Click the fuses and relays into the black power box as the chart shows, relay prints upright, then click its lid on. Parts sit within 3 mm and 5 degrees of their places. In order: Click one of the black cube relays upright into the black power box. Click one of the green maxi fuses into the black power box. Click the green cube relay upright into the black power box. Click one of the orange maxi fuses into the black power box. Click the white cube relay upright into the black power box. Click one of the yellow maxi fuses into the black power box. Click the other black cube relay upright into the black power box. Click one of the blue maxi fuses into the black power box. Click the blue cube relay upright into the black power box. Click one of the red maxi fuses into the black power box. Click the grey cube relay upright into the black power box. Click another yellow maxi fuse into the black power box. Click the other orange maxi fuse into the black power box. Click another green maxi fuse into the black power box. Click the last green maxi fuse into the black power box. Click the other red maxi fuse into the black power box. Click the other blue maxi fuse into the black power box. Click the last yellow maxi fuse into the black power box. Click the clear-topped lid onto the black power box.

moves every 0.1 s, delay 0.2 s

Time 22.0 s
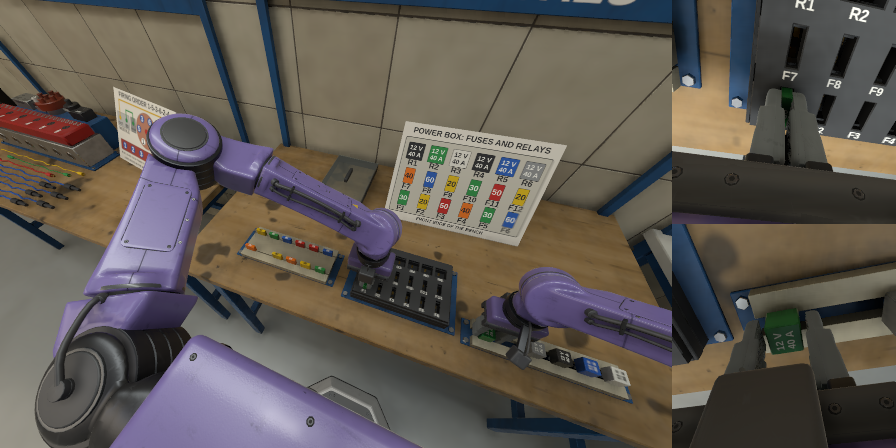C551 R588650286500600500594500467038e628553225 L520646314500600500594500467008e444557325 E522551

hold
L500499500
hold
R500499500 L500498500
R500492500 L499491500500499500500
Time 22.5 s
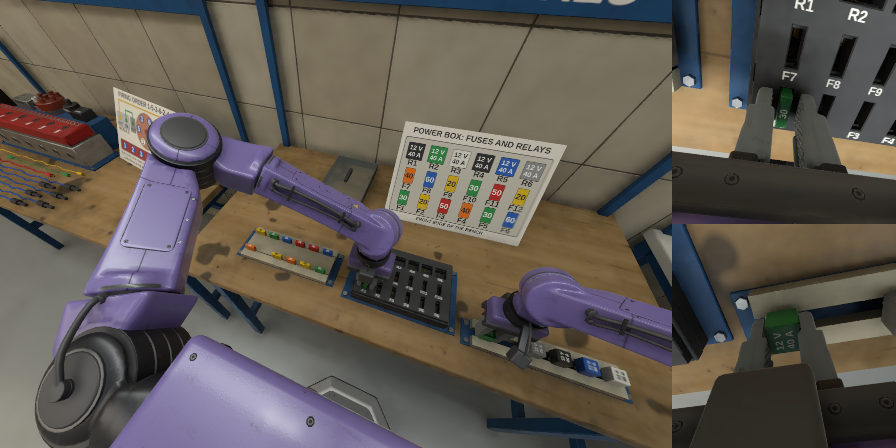C551 R588650286500600500594500467027e628553225 L520646314500600500594500467022e444556325 E522551

R499481501500501500500e500495492 L494483502500497500500
R492467507500507500500e495486497 L476480509500487500500
R482457517500516500500e488476509 L455482516500476500500
R468463530500527500500e477468532 L437489523499466500500
R457475541499537500500e466467551 L428494526499461500500
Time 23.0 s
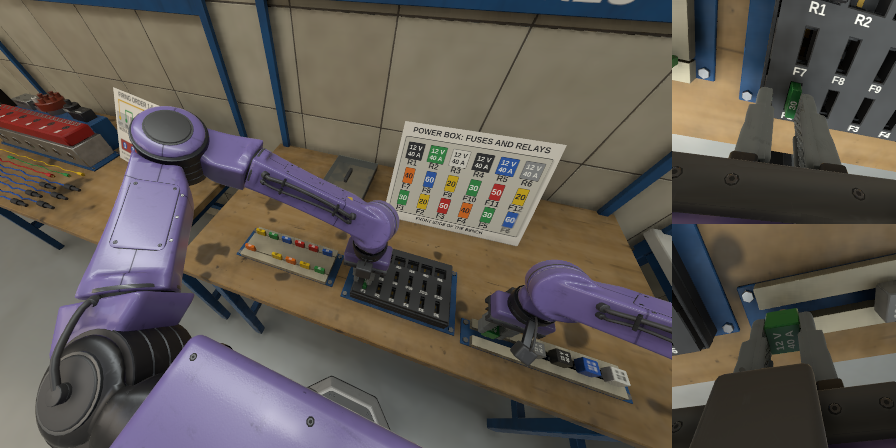C551 R587643287500600501593500463027e627551223 L516640316500600501597500475022e441553324 E522551

R450489547499543500500e457471562 L425499528499459500500
R448496550500545501500e451478562 L425500528500459501500
R448499549501545501500e448484558 L426501527500459501500
R448500549502545501500e446490553 L426500526500459501500e435528459
R448500549501546500500e443495548 L425500526500459501500e439537455
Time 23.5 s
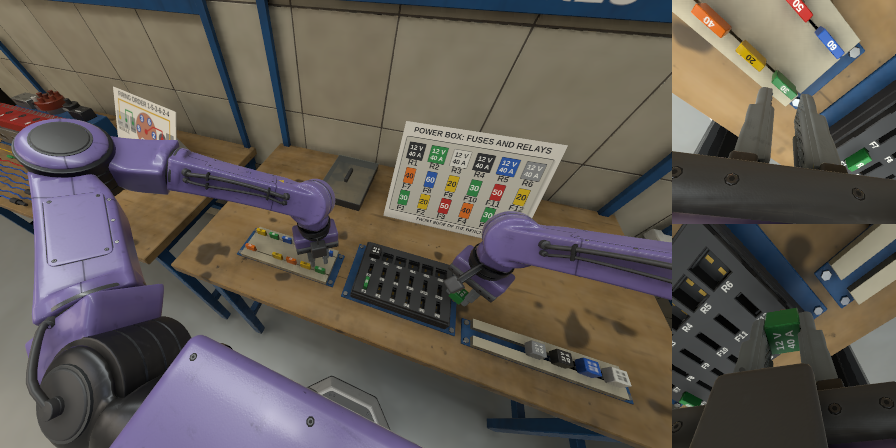C551 R569634304501600499559499419027e613538243 L487638327501600500595499531022e412553314 E522551

R448501549501545500500e442500543 L425501527500459501500
R450502548501543500500e443505537 L425503527499460501500
R455503544501540500500 L428505526499461501500
R463507537501534500500e448508525 L437511522499466501500
R471511529501527501500e456509519 L449517517500472502500
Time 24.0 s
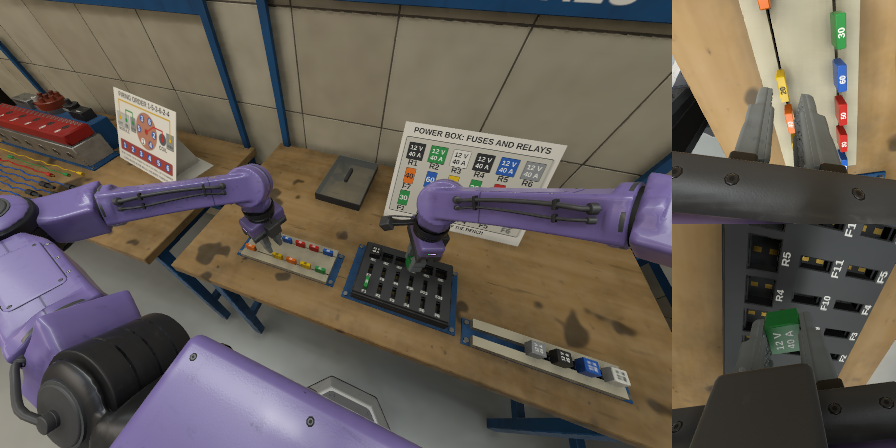C551 R547635324501600499497499400027e589536263 L455638338502600500561499579022e386569294 E522551

R483514518502516501500 L468520510500482502500
R492513509502508500500 L483518505
R499509503501503500500 L494512502
hold
hold
